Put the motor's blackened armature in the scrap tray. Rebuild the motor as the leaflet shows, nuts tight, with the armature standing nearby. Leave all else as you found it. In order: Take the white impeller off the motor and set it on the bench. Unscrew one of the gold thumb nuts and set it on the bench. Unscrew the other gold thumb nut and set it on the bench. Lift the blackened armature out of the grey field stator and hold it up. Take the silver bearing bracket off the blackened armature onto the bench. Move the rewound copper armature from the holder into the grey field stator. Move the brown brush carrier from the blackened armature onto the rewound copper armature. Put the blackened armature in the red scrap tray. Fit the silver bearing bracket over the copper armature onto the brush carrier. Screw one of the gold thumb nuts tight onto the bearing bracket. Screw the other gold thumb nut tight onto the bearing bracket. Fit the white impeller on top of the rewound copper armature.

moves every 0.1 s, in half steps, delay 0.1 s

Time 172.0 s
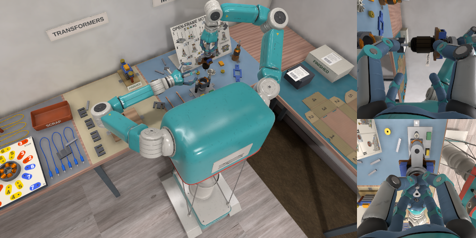C557 R539706485500600500476500403000t500494622i508500620m500507622r494500621e609667489 L522730473585501552463429561069t500541623i541500623m500459623r458500623e417729403

Rt501529473i464498462m502464465r535497464
Rt501529473i464498462m502464465r535497464
Rt501529474i464498462m502464465r535497465
Rt501529474i464498462m502464465r535497465
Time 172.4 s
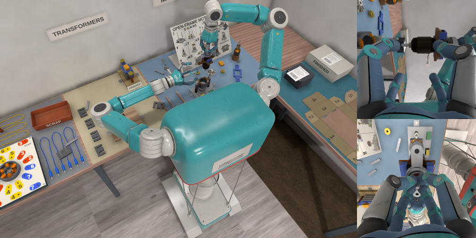C557 R539706485500600500476500403000t500494622i508500620m500507622r494500621e609667489 L522730473585501552463429561069t500541623i541500623m500459623r458500623e417729403

Rt501529474i464498462m502464465r535497465 L502498499
Rt501529474i464498462m502464465r535497465 L510498503
Rt501529474i464498462m502464465r535497465 L520500507
Rt501529474i464498462m502464465r535497465 L536502514502502499500
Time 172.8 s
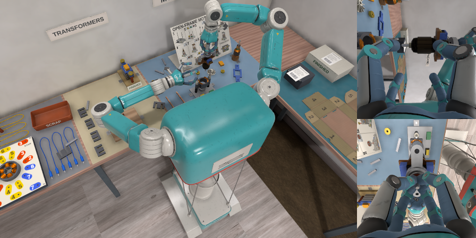C557 R539706485500600500476500403000t500494622i508500620m500507622r494500621e609667489 L522730474585501552463429561069t500541623i541500623m500459623r458500623e417730404

Rt501529474i464498462m502464465r535497465 L546504518
Rt501529474i464498462m502464465r535497465 L548502522
Rt501529474i464498462m502464465r535497465 L543500522
Rt501529474i464498462m502464465r535497465 L538498519
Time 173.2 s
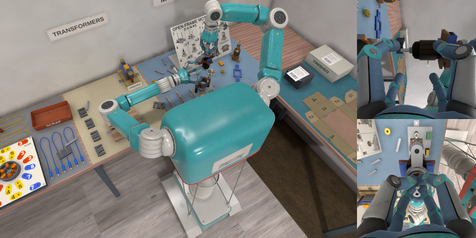C557 R539706485500600500476500403000t500494622i508500620m500507622r494500621e609667489 L531731478586500551464429561069t500541623i541500623m500459623r458500623e425733410

Rt501529474i464498462m502464465r535497465 L535498516
Rt501529474i464498462m502464465r535497465 L529496514
Rt501529474i464498461m502464465r535497465 L522496511
Rt501529474i464498461m502464465r535497465 L512496504
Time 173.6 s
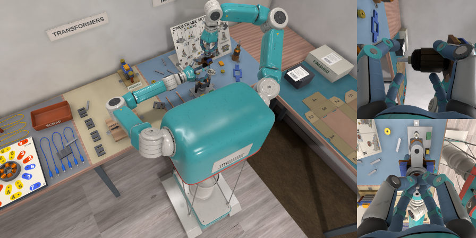C557 R539706485500600500476500403000t500494622i508500620m500507622r494500621e609667489 L539731482586500551464429561069t500541623i541500623m500459623r458500623e432734416

Rt501529474i464498461m502464465r535497465 L504498500
Rt501529474i464498462m502464465r535497465
Rt501529474i464498462m502464465r535497465
Rt501529474i464498461m502464465r535497465 Lt500496500i496500500m500504500r504500500
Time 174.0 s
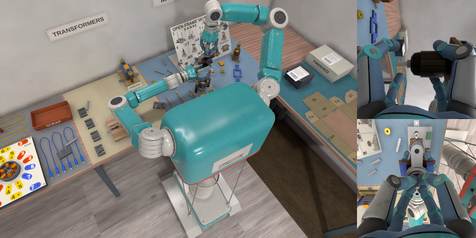C557 R539706485500600500476500403000t500494622i508500620m500507622r494500621e609667489 L540731483586500551464429561069t500541623i541500623m500459623r458500623e433734416

Rt501529474i464498461m502464465r535497465 Lt500495500i495500500m500505500r505500500
Rt501529474i464498461m503464465r535497465 Lt500495500i495500500m500505500r505500500
Rt501529474i464498461m503464465r535497465 Lt500494500i494500500m500505500r505500500
Rt501529474i464498461m503464465r535497465 Lt500494500i494500500m500505500r505500500
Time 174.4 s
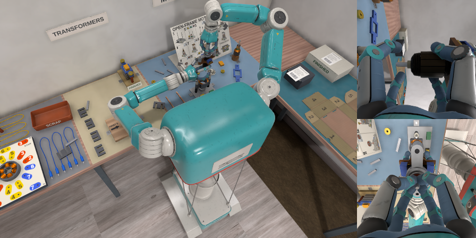C557 R539706485500600500476500403000t500494622i508500620m500507622r494500621e609667489 L540731483586500551464429561061t500537623i537500623m500463623r462500623e433734416

Rt501529474i464498461m503464465r535497465 Lt500500499i494500500m500505500r500500501
Rt501529474i464498461m503464465r535497465 Li494500500m500505500
Rt501529474i464498461m503464465r535497465 Li494500500m500505500
Rt501529474i464498461m503464465r535497465 Li494500500m500505500r500500499
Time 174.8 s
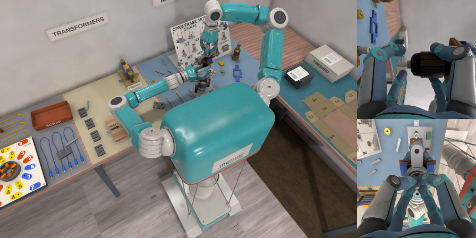C557 R539706485500600500476500403000t500494622i508500620m500507622r494500621e609667489 L540731483586500551464429561055t500537623i530500624m500468623r462500624e433734416

Rt501529474i464498461m503464465r535497465 Li494500500m500506500
Rt501529474i464498461m503464465r535497465 Lt500501501i494500500m500505500
Rt501529474i464498461m503464465r535497465 Li494500500m500506500
Rt501529474i464498461m503464465r535497465 Li494500499m500506499
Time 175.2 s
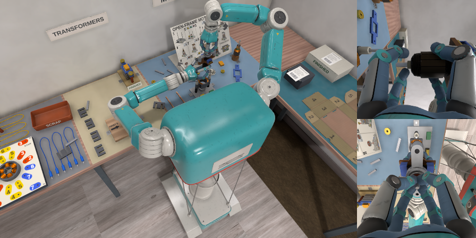C557 R539706485500600500476500403000t500494622i508500620m500507622r494500621e609667489 L540731483586500551464429561050t500537623i524500624m500474623r462500623e433734416

Rt501529474i464498461m503464465r535497465 Li494500500m500506500
Rt501529474i464498461m503464465r535497465 Li494500500m500505500
Rt501529474i464498461m503464465r535497465 Li495500500m500505500
Rt501529474i464498461m503464465r535497465 Li499500499m500505500
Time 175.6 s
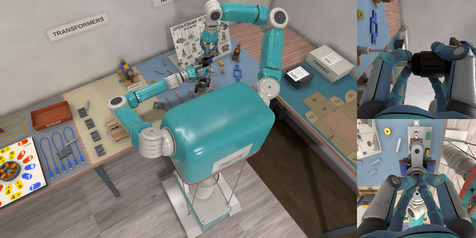C557 R539706485500600500476500403000t500494622i508500620m500507622r494500621e609667489 L540731483586500551464429561044t500538624i518500624m500480623r462500623e433734416

Rt501529474i464498461m503464465r535497465 Li500500499m500506499
Rt501529474i464498461m503464465r535497465 Lt500488497i484500492m500514493r515500497
Rt501529475i464498461m503464465r535497465 Lt500477492i470500481m500527482r530500489
Rt501529475i464498461m503464465r535497465 Lt500470487i463500471m500535472r539500481
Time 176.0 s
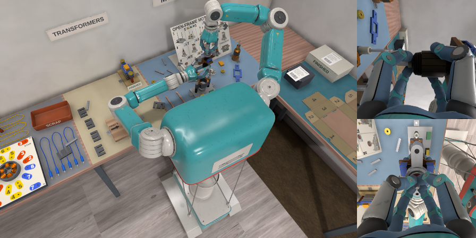C557 R539706485500600500476500403000t500494622i508500620m500507622r494500621e609667489 L540732483586500551464429561038t500536623i516500623m500484623r466500622e433734416

Rt501529475i464498461m503464465r535497465
Rt502529475i464498461m503464465r535497465 Li466500473m500532475r536500482
Rt502529474i464498460m503464465r535497465
Rt502529474i464498460m503464465r534497465
Rt502529474i464498460m503464465r534497465
Rt502529475i464498461m503464465r535497465
Rt502529475i464498461m503464465r535497465 L501494497
Rt502529475i464498461m503464465r535497465 L501492497
Rt502529475i464498461m503464465r534497465
Rt502529475i464498461m503464465r534497465
